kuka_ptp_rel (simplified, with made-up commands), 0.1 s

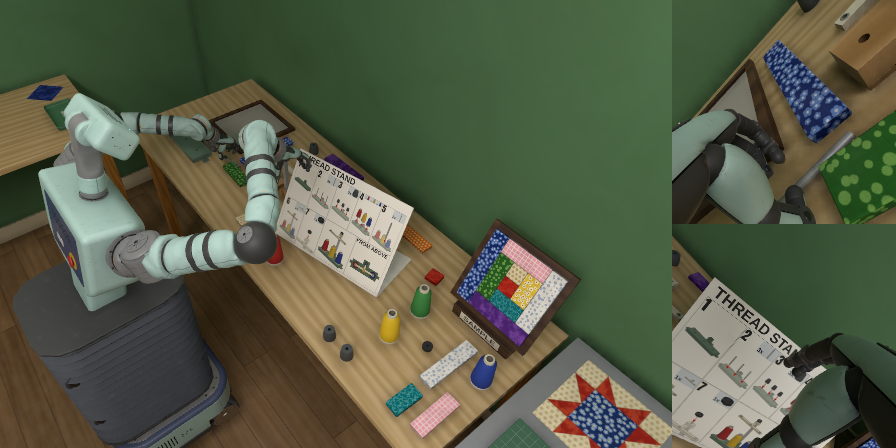R joints 115 78 -72 110 -125 99 -151, 531 -206 339, 0 0 -100, 100 0 0, 81, tips 13 -10 103, 18 89 104, 3 90 105. L joints 55 68 -50 94 66 -67 71, 605 333 21, 0 0 -100, -99 -11 0, 14, tips 14 -20 90, 15 -58 91, 5 -37 62. Torso joints 180. Base. Camera -60 -1133 1287, 43 54 -72, 78 -63 1

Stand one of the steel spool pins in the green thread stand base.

L: PTP_REL {A1 -0.43, A2 -0.69, A3 -0.17, A4 -0.74, A5 -0.94, A6 0.54, A7 0.11}
L: GRIP(12.5)
L: SET_index({index_x -0.3, index_y 1.5, index_z 0.0})
